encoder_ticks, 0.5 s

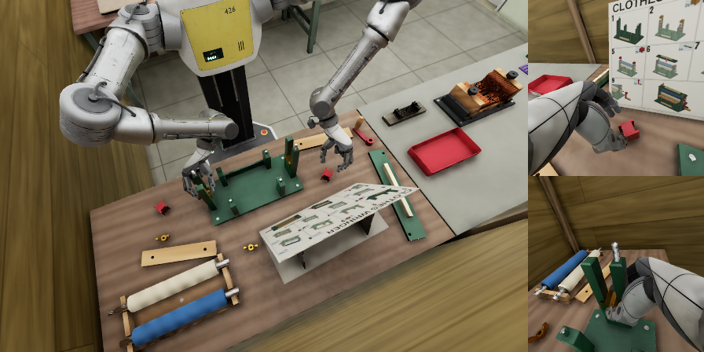R joints 94 45 -113 125 -128 102 31, 530 -248 936, 68 -1 -73, -2 -100 0, 28, tips 15 28 134, 27 71 135, 7 72 135, -11 47 60. L joints 104 50 -128 118 -143 57 -16, 595 208 894, 24 -30 -92, -78 -63 0, 46, tips 13 -20 134, 26 -81 135, 7 -82 135, -11 -44 71. Torso joints 727. Base. Camera 914 -155 1687, -42 13 -90, 39 92 -5
3123,2561,760,3470,590,3206,2406,28,15,28,134,27,71,135,7,72,135,-11,47,60,3234,2615,596,3387,417,2697,1862,46,13,-20,134,26,-81,135,7,-82,135,-11,-44,71,727,0,0,2048

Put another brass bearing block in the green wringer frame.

3116,2557,757,3467,584,3206,2410,32,15,25,135,27,74,136,7,75,135,-11,46,60,3233,2615,596,3387,417,2697,1862,46,14,-19,134,26,-81,135,7,-81,135,-11,-44,71,727,0,0,2048
